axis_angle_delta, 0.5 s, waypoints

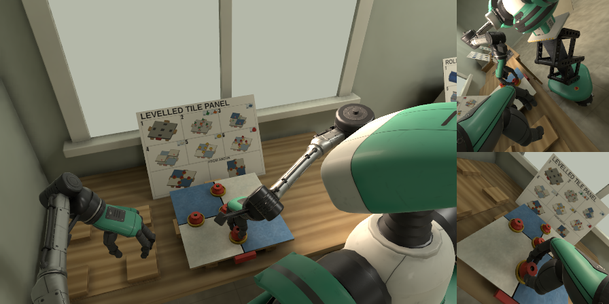R 400 60 86, 0 1 -100, 99 -17 0, 23, tips 15 26 124, 24 62 125, 7 67 125, -10 43 56, -21 42 51. L 438 340 156, 1 1 -100, 44 90 1, 42, tips 15 -18 124, 24 -75 126, 6 -75 125, -10 -40 66, -21 -39 60. Base. Camera -77 410 798, 67 -45 -60, -56 -83 0

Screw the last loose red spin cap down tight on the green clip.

right position: -0.2 -0.1 -0.1; rotation: -0.01 0.00 -1.00 59.8; gripper: 0.8; thumb: 0.1 1.5 -0.4; index: -0.2 -0.7 -0.3; middle: -0.1 -1.0 -0.4; ring: 0.0 0.0 0.0; little: 0.0 0.0 0.0
left position: 0.0 0.0 0.1; gripper: 4.1; thumb: -0.1 0.0 0.0; index: 0.0 0.0 0.0; ring: 0.0 -0.1 -0.1; little: 0.0 0.0 0.0
base: 0.0 0.0 0.0
